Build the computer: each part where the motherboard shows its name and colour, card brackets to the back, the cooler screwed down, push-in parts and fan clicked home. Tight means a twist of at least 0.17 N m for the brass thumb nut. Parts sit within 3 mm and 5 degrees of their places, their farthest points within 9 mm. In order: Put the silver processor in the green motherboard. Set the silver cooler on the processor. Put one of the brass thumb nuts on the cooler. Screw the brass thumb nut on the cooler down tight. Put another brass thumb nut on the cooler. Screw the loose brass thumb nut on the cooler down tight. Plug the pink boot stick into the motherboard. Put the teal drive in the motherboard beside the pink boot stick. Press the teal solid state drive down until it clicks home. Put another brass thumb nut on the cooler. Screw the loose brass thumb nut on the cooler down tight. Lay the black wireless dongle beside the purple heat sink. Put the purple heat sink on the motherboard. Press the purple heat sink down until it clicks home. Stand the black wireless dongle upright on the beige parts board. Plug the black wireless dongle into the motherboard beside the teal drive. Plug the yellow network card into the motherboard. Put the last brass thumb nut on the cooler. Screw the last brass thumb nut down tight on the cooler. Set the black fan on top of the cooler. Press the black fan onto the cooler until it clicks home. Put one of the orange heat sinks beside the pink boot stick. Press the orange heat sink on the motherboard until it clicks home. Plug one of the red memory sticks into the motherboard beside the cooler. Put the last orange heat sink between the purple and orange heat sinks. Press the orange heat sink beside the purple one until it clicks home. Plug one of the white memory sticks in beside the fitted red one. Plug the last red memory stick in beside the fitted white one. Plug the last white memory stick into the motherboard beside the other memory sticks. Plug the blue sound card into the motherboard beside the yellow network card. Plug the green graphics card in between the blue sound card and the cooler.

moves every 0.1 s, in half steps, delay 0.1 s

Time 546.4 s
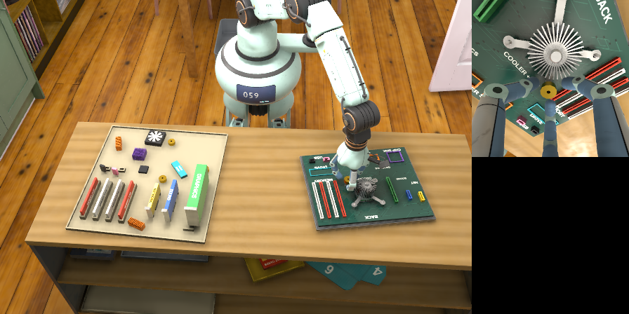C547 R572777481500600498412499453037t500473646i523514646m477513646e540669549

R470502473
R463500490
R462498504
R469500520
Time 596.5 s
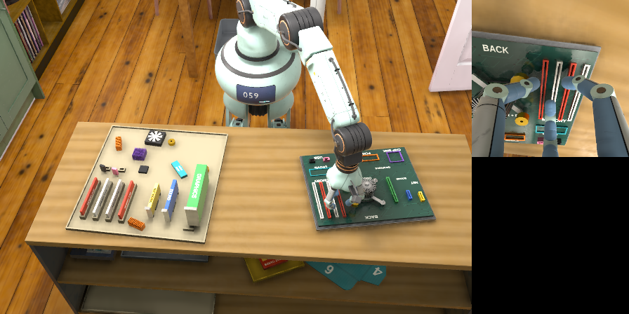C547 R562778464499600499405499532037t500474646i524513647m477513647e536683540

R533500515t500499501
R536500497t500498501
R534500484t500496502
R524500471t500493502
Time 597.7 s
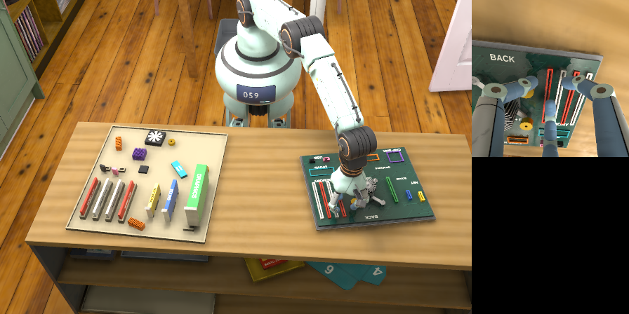C547 R564778460499600499405499531040t500471647i524513647m477513647e537688539

R508498540
R525498529
R533500515
R535502499
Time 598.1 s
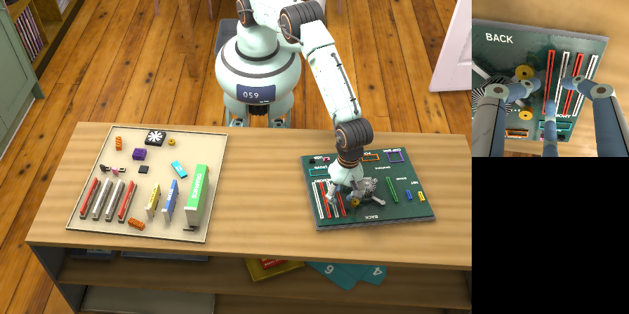C547 R565778467499600499405499531036t500476646i524513647m477513647e537680542

R534500484t500497501
R525500469t500494502
R513502462t500493502
R492502460t500495501
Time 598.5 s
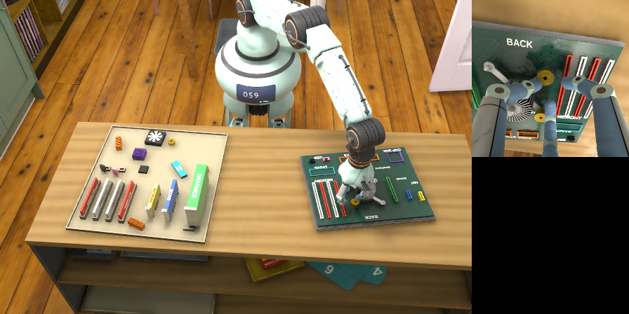C547 R572777466499600500405499531037t500475646i524513647m477513647e541686541

R476502469
R467500485t500501500
R466500499
R468498515t500503499
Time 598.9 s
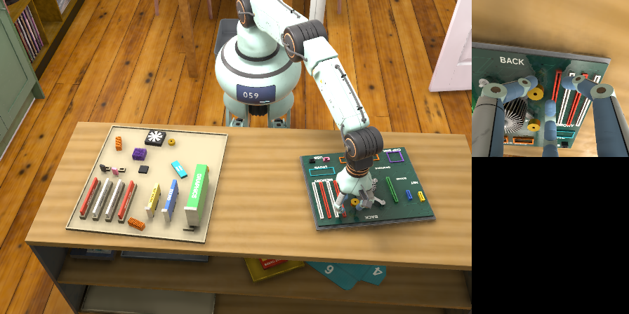C547 R567778459499600500405499531040t500470647i524513647m477513647e539692538

R476500527t500503499
R490500535t500503499
R508500540t500502499
R524500531
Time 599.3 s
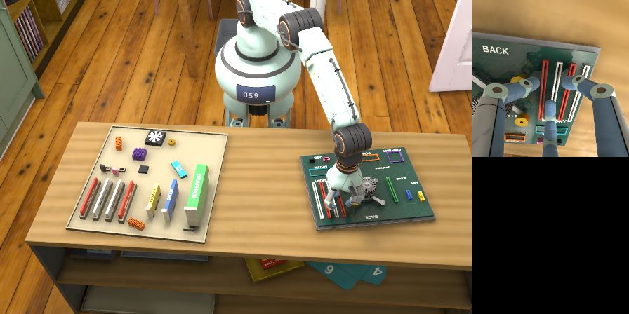C547 R562778464499600499405499532037t500474646i524513647m477513647e536683540

R533500515t500499501
R536500497t500497501
R534500484t500496502
R524500471t500493502
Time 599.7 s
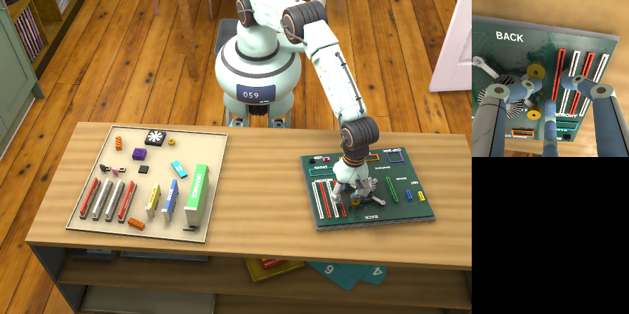C547 R568778468499600500405499531034t500479645i524513647m477513647e539681542

R512502459t500492503
R491504462
R477502471t500499500
R469498486t500502499
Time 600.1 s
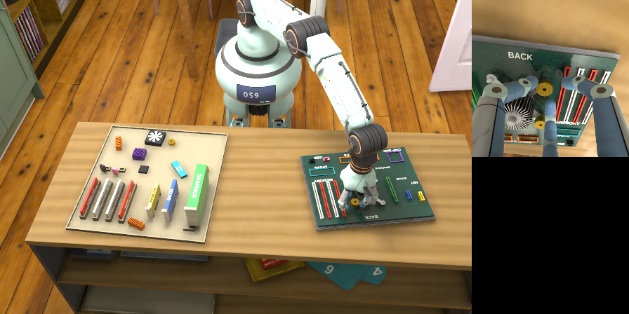C547 R571778461499600500405499531040t500471648i524513647m477513647e540691539

R466500499
R468500515t500503499
R476500527t500503499
R490498535
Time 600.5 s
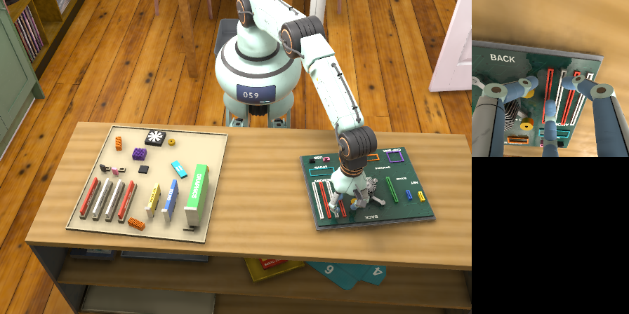C547 R564778460499600499405499531039t500471647i524513647m477513647e537688539

R509500538
R524500531
R533500515
R537502499t500497501
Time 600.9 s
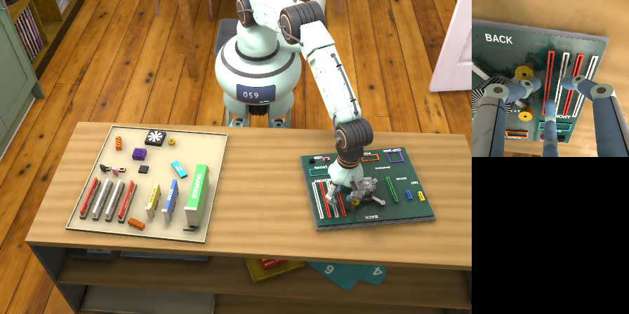C547 R565778467499600499405499531036t500476645i524513647m477513647e537680542

R534500484
R524500471t500493503
R513502462
R502502473t500496502
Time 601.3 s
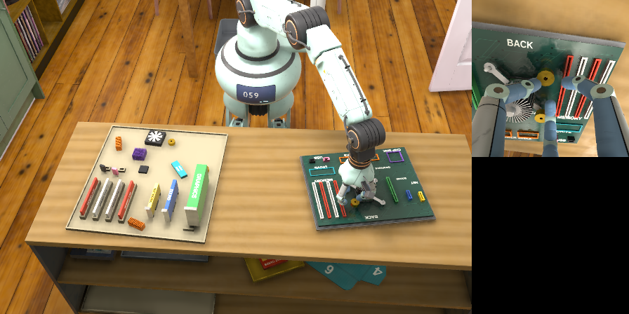C547 R572778466499600500405499531037t500474646i524513647m477513647e541686541

Rt500499500
R500498500t500501499
Rt500502499
R499500497
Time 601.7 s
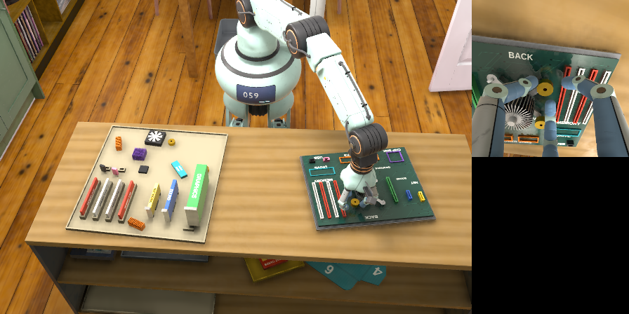C547 R572778462499600500405499531039t500471647i524513647m477513647e541691539

R490500487
R478500480
R468502487
R464500499t500501499
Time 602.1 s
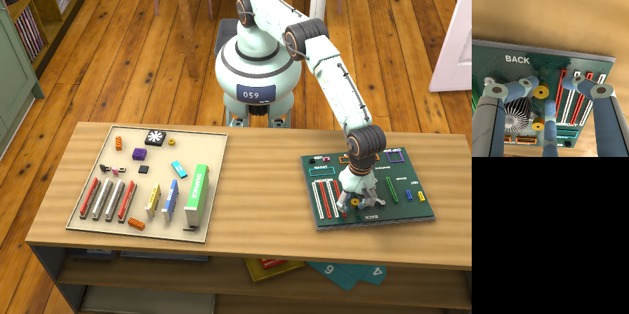C547 R570778460499600499405499531039t500472647i524513647m477513647e540693538

R468498515t500502499
R476500527t500502499
R490500535
R509500538t500502500
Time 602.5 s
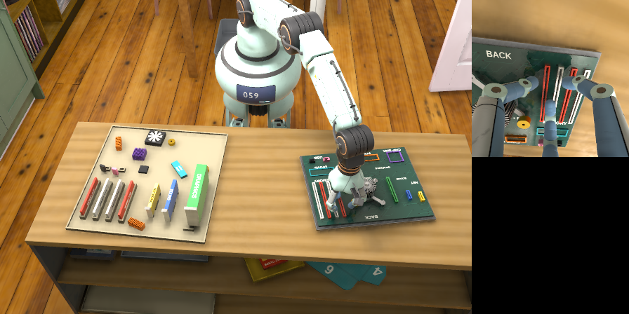C547 R563778462499600499405499532038t500473646i524513647m477513647e536686539

R525500529
R533500515t500499501
R535502499t500497501
R534500484t500495502
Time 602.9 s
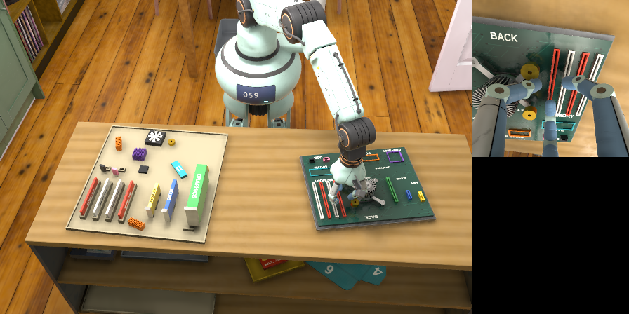C547 R567778468499600499405499531035t500477645i524513647m477513647e538680542

R525500469t500492502
R514500460t500491503
R492504460t500494501
R478502470t500499500
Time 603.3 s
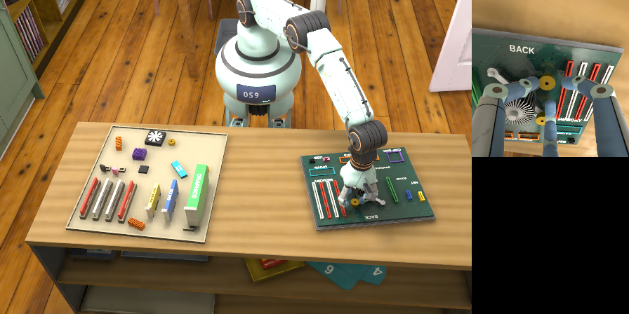C547 R572778463499600500405499531039t500472647i524513647m477513647e541689540

R468500487t500502500
R463500501t500503499
R468498515
R476500527t500503499
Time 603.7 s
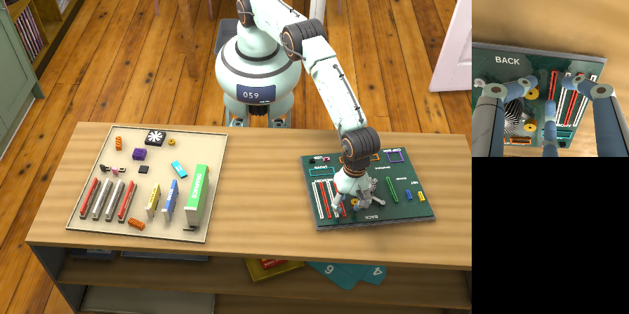C547 R566778459499600500405499531039t500471647i524513647m477513647e538691538

R490500535
R509500538t500502500
R525500529
R535498516
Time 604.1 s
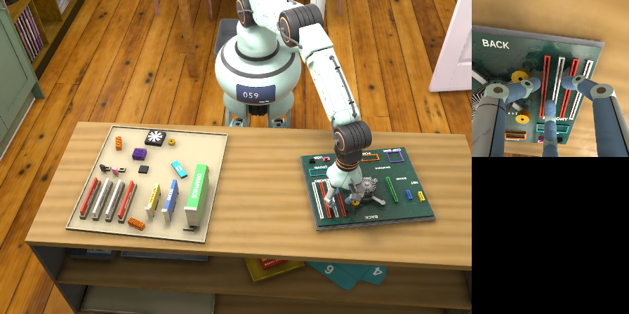C547 R563778466499600499405499532037t500475646i524513647m477513647e536681541

R540494503t500497501
R543486489t500494501
R533490470t500493502
R518498460500498500500t500496501
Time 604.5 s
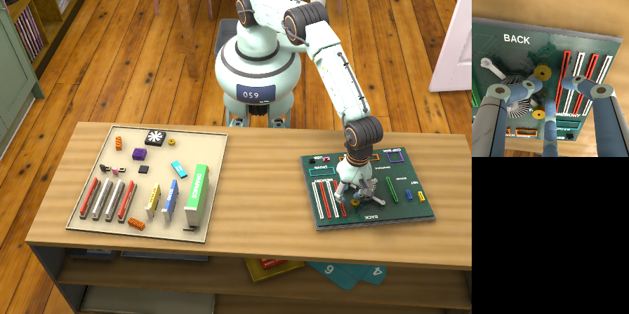C547 R571776467499600499405499531036t500476646i524513647m477513647e540683542

R505504472500488500500t500499500
R503504488498478499500t500501500
R501504498498472499500
R502504501500470500500t500501500
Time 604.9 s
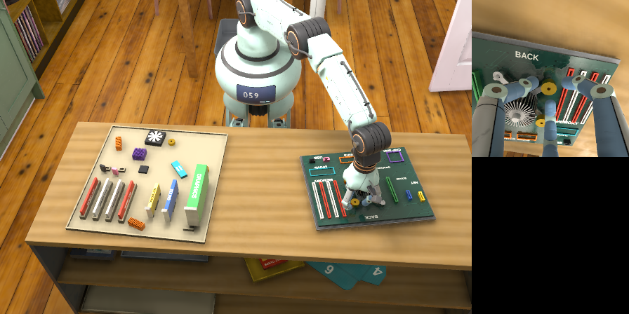C547 R573776461499600499403499523039t500472647i524513647m477513647e542692539

R500504500502468501500
R500506500500468500500
R501506498501470498500
R502504501501470498500
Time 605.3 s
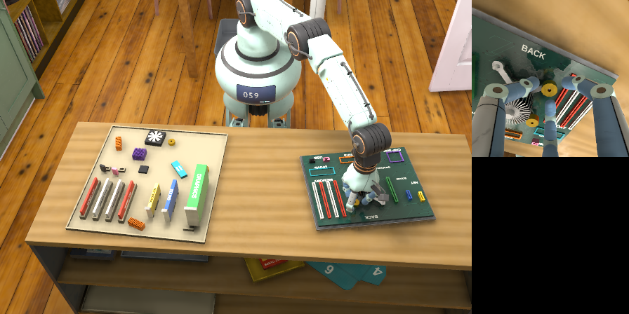C547 R573778461499600499400499499038t500473647i524513647m477513647e542692539

R502506501500470500500
R502504501500474500500
R500502500500486500500
R499500497500496500500
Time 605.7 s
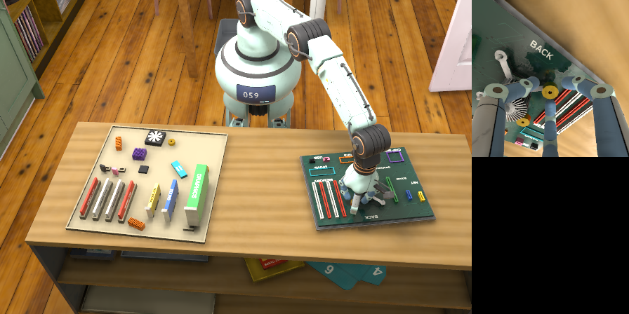C547 R574779461499600499402499478038t500473647i524513647m477513647e542693539

hold
R500500500
hold
hold
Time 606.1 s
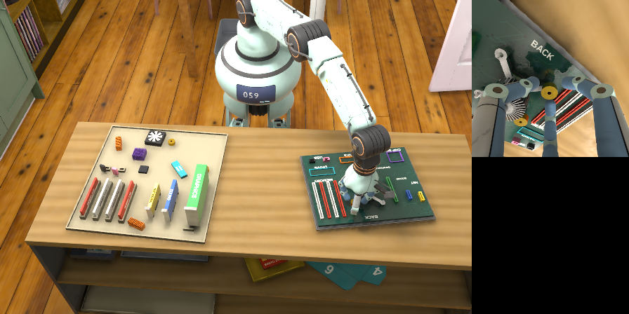C547 R574779461499600499403499476038t500473647i524513647m477513647e542693539

Rt500505500i496498500m504497500
hold
Rt500505500i496498500m505497500
Rt500505500i495498500m505498500
